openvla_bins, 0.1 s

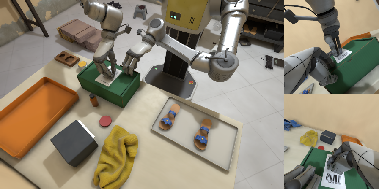R -137 -95 685, 22 73 65, -64 60 -47, 0, tips 18 44 134, 25 55 135, 6 54 135, -11 54 131. L -60 -117 726, -30 82 49, 51 -29 81, 28, tips 15 -28 134, 25 -73 135, 6 -73 135, -12 -73 131. Base. Camera 619, 2 -58 -81

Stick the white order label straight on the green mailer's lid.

132 123 132 128 128 128 0 128 128 128 128 128 128 128 128 128 128 128 128 128 128 128 128 128 128 68 128 128 128 128 128 128 128 128 128 128 128 128 128 128 128
